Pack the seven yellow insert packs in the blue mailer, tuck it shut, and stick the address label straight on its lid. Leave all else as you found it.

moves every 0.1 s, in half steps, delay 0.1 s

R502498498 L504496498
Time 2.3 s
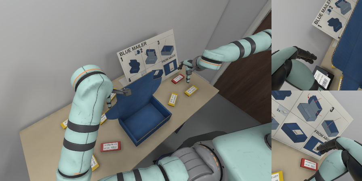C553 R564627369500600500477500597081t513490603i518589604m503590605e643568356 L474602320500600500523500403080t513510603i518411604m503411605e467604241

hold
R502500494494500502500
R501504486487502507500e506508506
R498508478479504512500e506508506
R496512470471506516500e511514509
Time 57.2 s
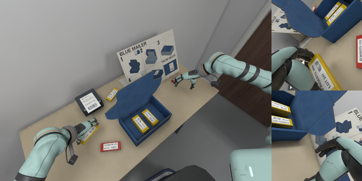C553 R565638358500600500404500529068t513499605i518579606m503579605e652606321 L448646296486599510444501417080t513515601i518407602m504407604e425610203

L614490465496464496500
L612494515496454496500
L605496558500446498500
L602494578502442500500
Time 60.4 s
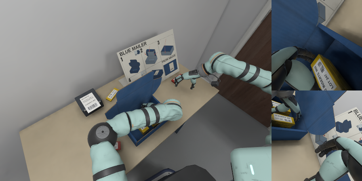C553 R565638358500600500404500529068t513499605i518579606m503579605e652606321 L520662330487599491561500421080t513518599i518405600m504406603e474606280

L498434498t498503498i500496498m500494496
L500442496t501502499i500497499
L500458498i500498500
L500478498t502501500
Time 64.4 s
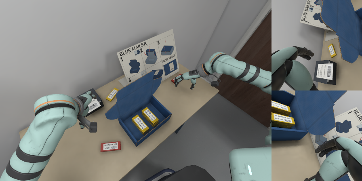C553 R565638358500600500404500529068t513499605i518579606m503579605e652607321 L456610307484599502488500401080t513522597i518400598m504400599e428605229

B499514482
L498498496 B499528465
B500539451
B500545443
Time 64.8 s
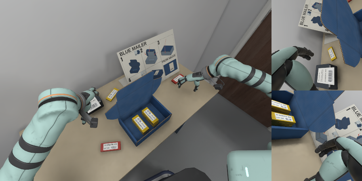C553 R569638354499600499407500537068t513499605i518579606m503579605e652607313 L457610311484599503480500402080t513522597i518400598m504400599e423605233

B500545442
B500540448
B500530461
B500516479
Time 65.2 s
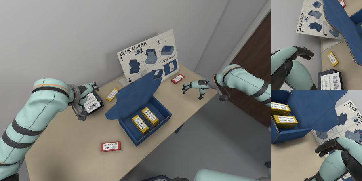C553 R572637343500600500414500551068t513499605i518579606m503579605e649607288 L454610319485599506464500407080t513522597i518400598m504400599e410605249

hold
hold
hold
hold
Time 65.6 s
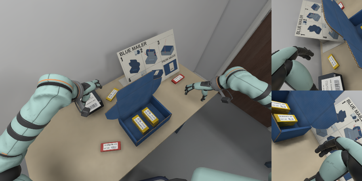C553 R575638342500600500415500553068t513499605i518579606m503579605e649607283 L456610321485599506462500407080t513522597i518400598m504400599e408605253

hold
hold
hold
hold
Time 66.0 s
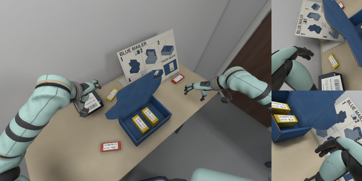C553 R574638342500600500415500553068t513499605i518579606m503579605e649607283 L455610321485599506462500407080t513522597i518400598m504400599e408605253

hold
L500500502t500499500
L502510524500502500500t497505496i500495496m500495496
L506524552t500509492i500490492m500490492
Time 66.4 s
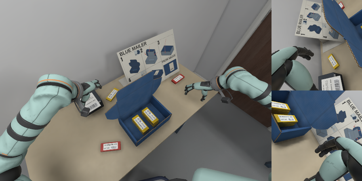C553 R574638342500600500415500553068t513499605i518579606m503579605e649607283 L456611322485599506462500408080t513522597i518400598m504399599e408605253

L510538581500504500500
L514550603502506500500
L514562607502506500500i500498498
L514576599502506500500t500501499
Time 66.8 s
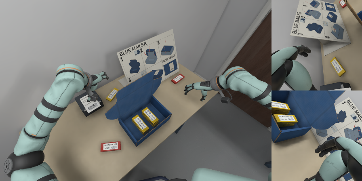C553 R574638342500600500415500553068t513499605i518579606m503579605e648607283 L458620342486599506459499409080t513531590i518390590m504390591e416612265

L513588587504506502500
L512598575504506502500
L511604565504506502500
L511602557504504502500
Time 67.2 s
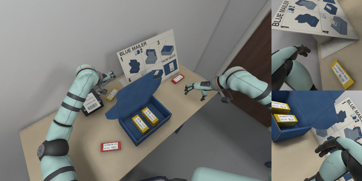C553 R574638342500600500415500553068t513499605i518579606m503579605e649606283 L461641361486599506454499411080t513531589i518390590m504390591e428623275

L507584544502504500500
L504558530
L501528514
L500506500504500502500
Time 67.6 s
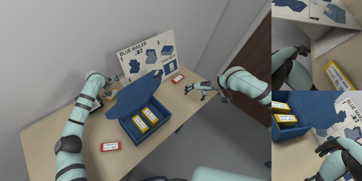C553 R574638342500600500415500553068t513499605i518579606m503579605e649606283 L463658370487599506452499412080t513531589i518390590m504390591e437630279

L500498496
hold
L498500498t500498502i500503502m500503502
L498518498t500495504i500505504m500505504
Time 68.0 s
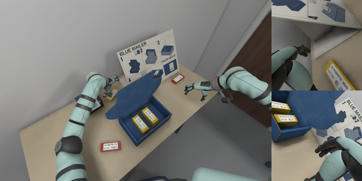C553 R574638342500600500415500553068t513499605i518579606m503579605e649606283 L463658370486599508452500412080t513531589i518390590m504390591e437631278

L500536498t500496504i500505504m500505504
L500548496t500496503i500504504m500505504
L500550496t500498502i500505504m500505504
L500542496i500505504m500505504
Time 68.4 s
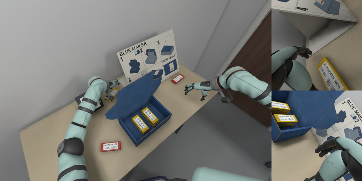C553 R574638342500600500415500553068t513499605i518579606m503579605e649607283 L463667370486599508452500412080t513527593i518395595m504396596e438635277

L500528496t500498501i500507504m500505503
L500514496t500497502i500506504m500505503
L500502498t500497502i500506503m500505503
L500498498i500505503m500504503
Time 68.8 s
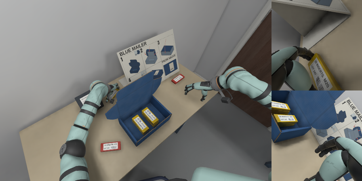C553 R574638342500600500415500553068t513499605i518579606m503579605e649607283 L463673370486599508452500412080t513524595i518403599m504402600e439638276

Lt500497502i500505503m500504503
Lt500496503i500502502m500505503
Lt500496503i500498499m500505503
Lt500496502m500505502
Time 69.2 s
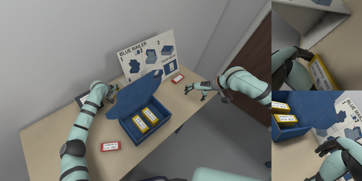C553 R574638342500600500415500553068t513499605i518579606m503579605e649607283 L463673370486599508452500412080t513520598i518406602m504407604e439638277

Lt500501499m500506501
Lt500497501i500505502m500502500
Lt500491503i500510504m500504500
Lt500484505i500513505m500506501
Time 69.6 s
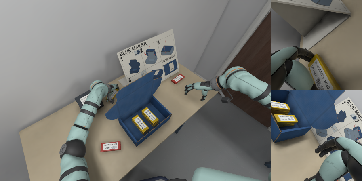C553 R574638342500600500415500553068t513499605i518579606m503579605e649607283 L463673370486599508452500412080t513519599i518407602m504409604e439638277

Lt500484505i500511504m500507501
L500492498
L500468496i500512503m500508501
L498438494
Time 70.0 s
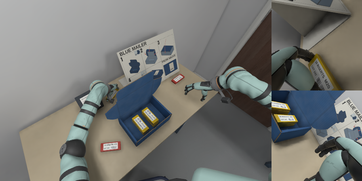C553 R574638342500600500415500553068t513499605i518579606m503579605e649607283 L463672370486599508452500412080t513516600i518407603m504408604e439638277

L494408478t499486503
L493386462500498500500
L490378449500496500500
L489380441498494498500t497488503i499513504m500510502
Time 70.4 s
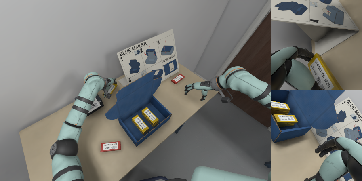C553 R574638342500600500415500553068t513499605i518579606m503579605e649606283 L462651365486599508453500412080t514515601i518407602m504407604e434631276

L489384435498494498500
L488390429498494500500
L487402415498494500500
L486414401498494498500
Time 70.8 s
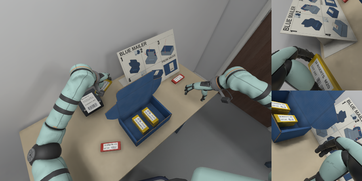C553 R574638342500600500415500553068t513499605i518579606m503579605e649607283 L459628350485599508457501410080t512516600i518408602m504408605e424620271

L487428389498492498500
L493440382498490500500e451456442
L511452381498482500500
L531464381496472498500
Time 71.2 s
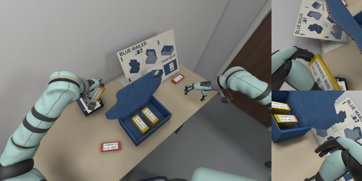C553 R574638342500600500415500553068t513499605i518579606m503579605e649607283 L458614326485599507464501407080t512516601i518408602m504408605e412610259

L553476387496460498500
L574488396496452498500
L592500415496448498500t500488503
L602510440498444498500
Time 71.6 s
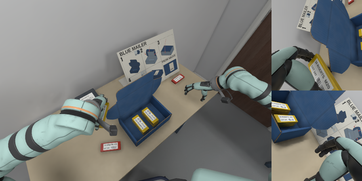C553 R574638342500600500415500553068t513499605i518579606m503579605e649607283 L471610302484599501495500400080t512516601i518408602m504408605e409592251

L606520490500448500500e605414582
L605528538500456500500e620450595
L601532564500464498500e623476587
L596534573500468498500e622496575
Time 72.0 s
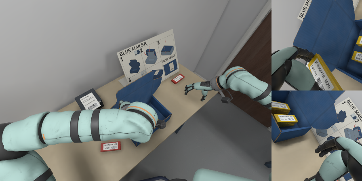C553 R574638342500600500415500553068t513499605i518579606m503579605e648607283 L494616303484599495532500405080t513516601i518408602m504408605e431573267

L592534573502468498500e623510565
L590538573502468498500t498489503e621524555
L580554572502472498500
L563574565504478498500
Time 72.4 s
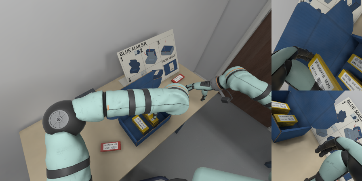C553 R574638342500600500415500553068t513499605i518579606m503579605e648606283 L514625320486598490555500416080t513516601i518408602m504408605e459573281

L530598546504486498500
L500616526e508592529
L489614511e492596525
L492604501e495586516
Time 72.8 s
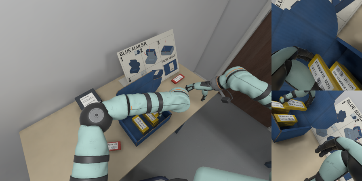C553 R574638342500600500415500553068t513499605i518579606m503579605e648607283 L520648330486599490562501422080t513517601i518408603m504409605e471588288

L498572498
L502540496
L500516496
hold
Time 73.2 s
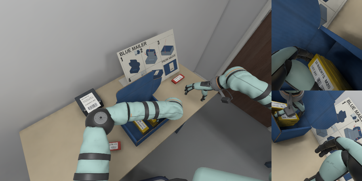C553 R574638342500600500415500553068t513499605i518579606m503579605e649606283 L520662330487599490562501421080t513517600i518408603m504409605e471600291

hold
Lt498489502m501509501
hold
Lt499495502i500506502m500505501
Lt500501500i500501500m499500500
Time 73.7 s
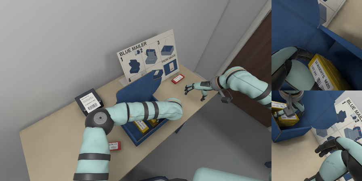C553 R574638342500600500415500553068t513499605i518579606m503579605e649606283 L520662330488599490562500421080t513516601i518408602m504408605e471601291

L498494498t500501500i500499500m499499500
Lt500501499i500498499m500498499
L498478496t500502498i500498498m500498498
L498452496i500497498m500497498
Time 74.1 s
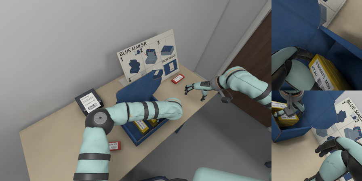C553 R574638342500600500415500553068t513499605i518579606m503579605e649606283 L520662330487599490562500421080t513519600i518406602m503407604e471601291

L500440496t500504497i500493496m500492495
L500442498t500502498i500495497
L498456498t500501499
Li500499499m500499499
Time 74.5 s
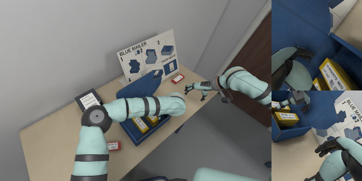C553 R574638342500600500415500553068t513499605i518579606m503579605e649606283 L520651330487599491561500421080t513522597i518401599m503401600e471593289

hold
hold
hold
L500496496
L498496496
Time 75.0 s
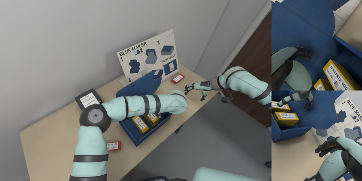C553 R574638342500600500415500553068t513499605i518579606m503579605e649606283 L520649330487599490562500421080t513522597i518400598m503399599e470591289

hold
hold
hold
L501474484500508498500t500495503i500505503m500506503e490496499
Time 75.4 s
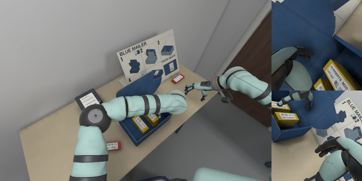C553 R574638342500600500415500553068t513499605i518579606m503579605e649606283 L519649330487599490562500421080t513522597i518400598m503399599e470591289

L500454472500518496500t500489506i500511506m500512506
L489458465502536494500t500489507i500511507m500512506
L477472460501552492500i500511505m500511503
L467482460501558490500t500494502i500511502m500511501e401550488
